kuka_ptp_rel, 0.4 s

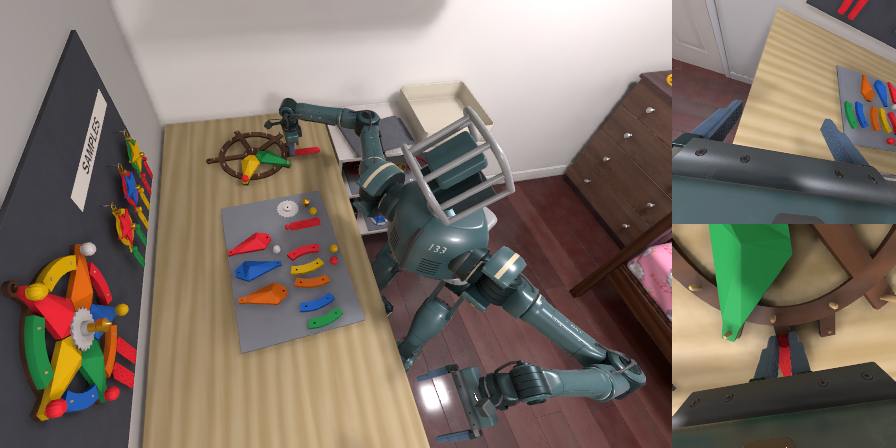R joints 92 135 -90 84 -91 92 -24, 13 -707 25, -1 0 -100, -46 -89 0, 15. L joints 110 94 -84 128 -76 61 -169, 413 295 213, 63 -45 -64, -49 -86 13, 110. Torso joints 258. Base. Camera 699 227 1077, -43 -41 -81, -73 68 5

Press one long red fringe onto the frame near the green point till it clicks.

R: PTP_REL {A1 0.01, A2 0.09, A3 -0.37, A4 0.03, A5 0.04, A6 -0.35, A7 -0.05}
R: GRIP(0.0)
L: PTP_REL {A1 0.04, A2 -0.06, A3 0.06, A4 0.00, A5 0.00, A6 0.08, A7 0.08}
